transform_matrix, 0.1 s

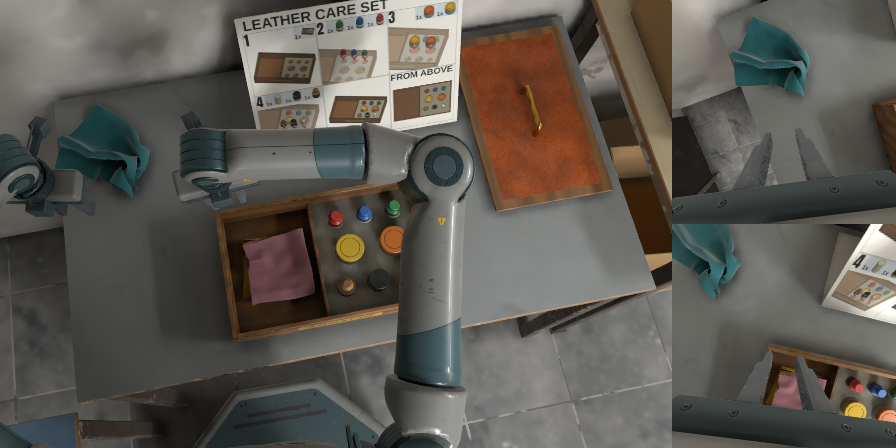R 567 -5 142, 11 1 -99, 11 -99 0, 38. L 595 268 139, 9 -2 -100, -17 -99 1, 40. Base. Camera 145 -124 1264, 29 -6 -95, -17 -99 1
right matrix: 0.988 0.112 0.107 0.567 0.112 -0.994 0.010 -0.005 0.107 0.002 -0.994 0.142; gripper: 0.038
left matrix: 0.982 -0.169 0.087 0.595 -0.168 -0.986 -0.021 0.268 0.089 0.006 -0.996 0.139; gripper: 0.040
base: 0.000 0.000 0.000

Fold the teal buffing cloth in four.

right matrix: 0.978 0.147 0.151 0.583 0.145 -0.989 0.024 0.056 0.152 -0.001 -0.988 0.129
left matrix: 0.971 -0.220 0.095 0.647 -0.219 -0.975 -0.020 0.288 0.097 -0.001 -0.995 0.125
